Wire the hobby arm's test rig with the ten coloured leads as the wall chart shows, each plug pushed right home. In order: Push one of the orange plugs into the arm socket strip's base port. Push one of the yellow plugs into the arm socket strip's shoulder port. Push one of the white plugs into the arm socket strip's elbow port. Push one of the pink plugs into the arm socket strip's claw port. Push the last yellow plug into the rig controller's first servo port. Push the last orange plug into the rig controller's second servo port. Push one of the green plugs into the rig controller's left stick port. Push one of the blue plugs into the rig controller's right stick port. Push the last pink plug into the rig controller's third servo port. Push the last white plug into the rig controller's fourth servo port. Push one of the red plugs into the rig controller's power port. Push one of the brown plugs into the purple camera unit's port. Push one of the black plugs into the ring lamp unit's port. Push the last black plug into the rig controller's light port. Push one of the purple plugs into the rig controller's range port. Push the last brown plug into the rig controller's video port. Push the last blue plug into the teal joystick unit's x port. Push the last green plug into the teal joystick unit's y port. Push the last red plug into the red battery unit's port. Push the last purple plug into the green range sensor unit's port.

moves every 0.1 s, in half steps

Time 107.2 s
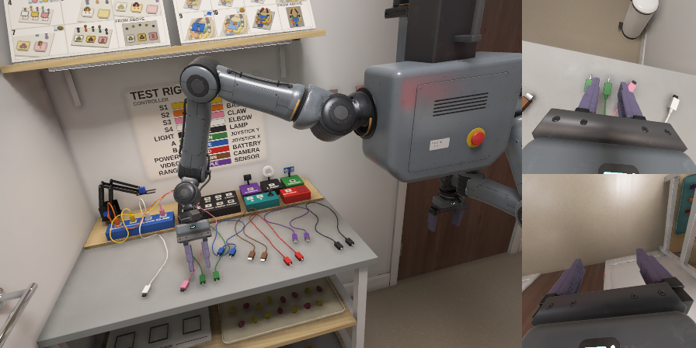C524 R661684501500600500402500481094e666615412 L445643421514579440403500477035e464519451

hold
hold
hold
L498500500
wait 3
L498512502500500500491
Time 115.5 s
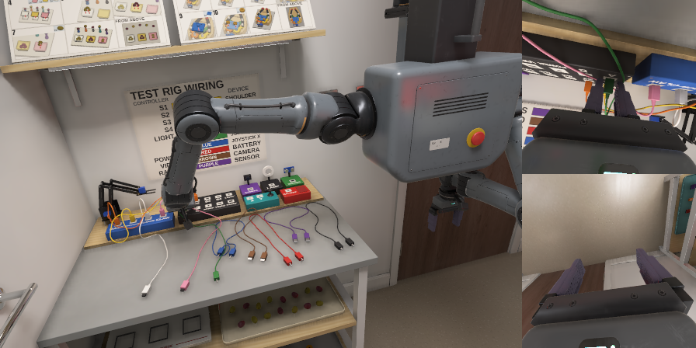C524 R661684501500600500402500481094e666615412 L415639504482562577403499478028e463535420

hold
hold
L500496498
L502480490
L507464478
L513448462492502498500
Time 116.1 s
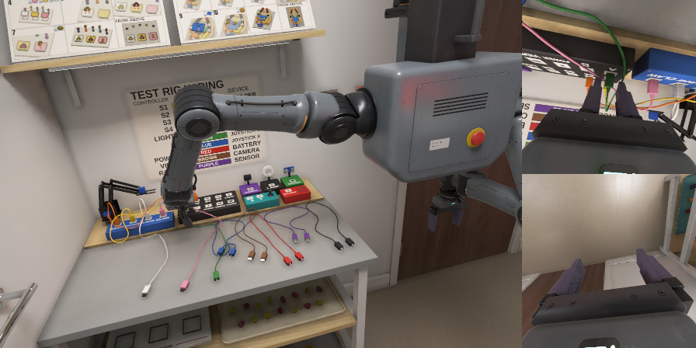C524 R661684501500600500402500481094e666615412 L416635502482562576403499478028e464531418

L521444452482506496503
L527456455474510493500
L533474459468512493504
L535484461464512493500
L533488461464512495500
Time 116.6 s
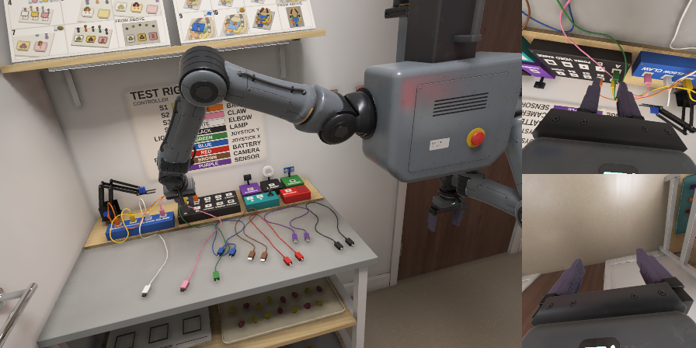C524 R661684501500600500402500481094e666615412 L423625491490578562401500485032e472512416

L533492461464512495500
L535496461464512495500
L535502461464512497500e513458546
L535506461464512497503
L535510461464512499500
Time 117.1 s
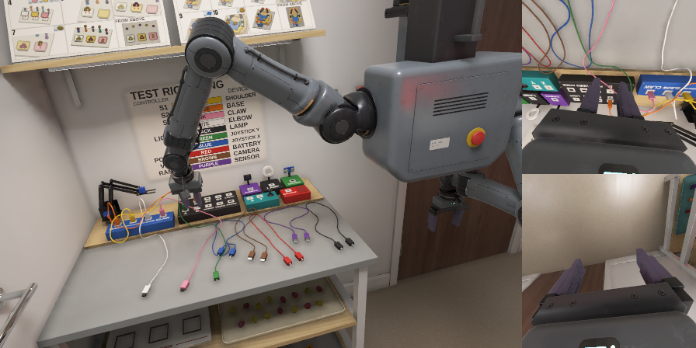C524 R661684501500600500402500481094e666615412 L433624479499595530400500497032e476500426

L535514459464512499504
L535518457464512501500
L535518459464514501505
L535520459464512501500
L537522459464512503500e502496564
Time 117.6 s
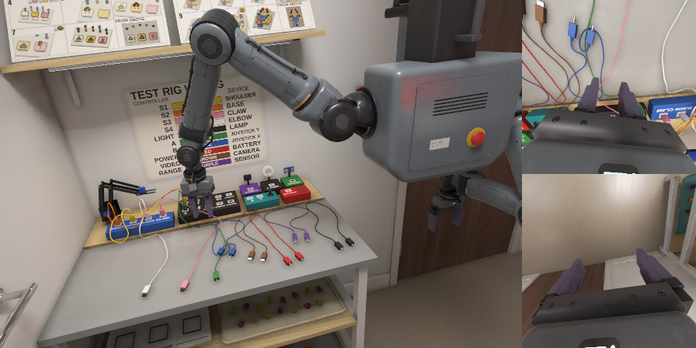C524 R661684501500600500402500481094e666615412 L442628468500600500400500508037e477496440

L537522457464512505500e497504558
L535522457466512505500e487518538
L535522459466512505500e485524540
L535522461466512505503
L529522467468510505500
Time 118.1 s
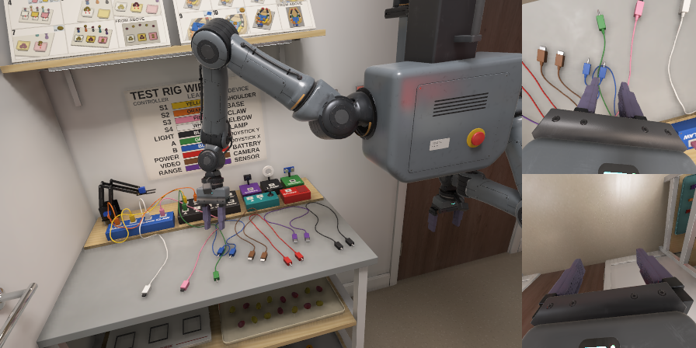C524 R661684501500600500402500481094e666615412 L453635455492593465402500521037e475500454

L525524473472508505500
L516524482476506505500
L508522490482502506500
L502516496488500504500
L500510500492500502500
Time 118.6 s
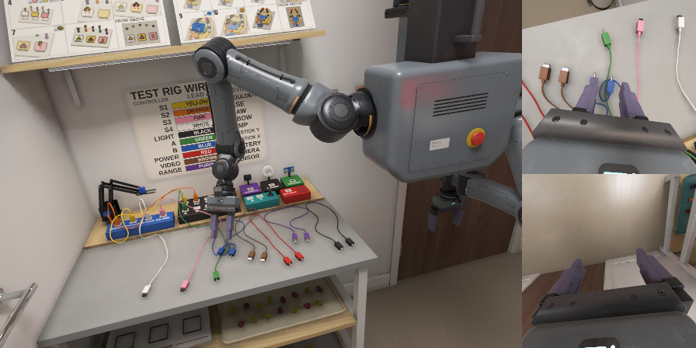C524 R661684501500600500402500481094e666615412 L456641451486584447403500525040e472510467

hold
hold
hold
L496512500496500502482
L492526500492500502500
